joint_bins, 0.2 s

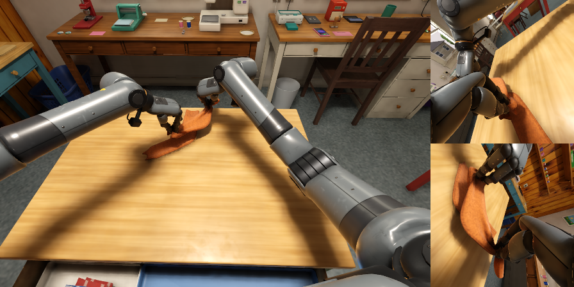R joints 47 19 -19 70 50 -64 -56, 754 -117 195, 41 -7 -91, 32 95 7, 0, tips 15 37 125, 24 50 125, 6 49 125, -14 43 56. L joints 65 47 -64 91 88 -50 -24, 633 24 200, 10 -1 -100, -27 96 -3, 0, tips 16 -38 125, 24 -52 125, 6 -48 125, -14 -43 57. Torso joints 590. Base. Head -12 49. Camera 127 -19 677, 65 -13 -75, -20 -98 0

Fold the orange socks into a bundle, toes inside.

127 129 129 128 129 128 127 1 128 128 128 128 128 128 128 128 128 128 128 128 129 127 127 127 127 127 129 0 128 128 128 128 128 128 128 128 128 128 128 128 128 128 128 143 128 128
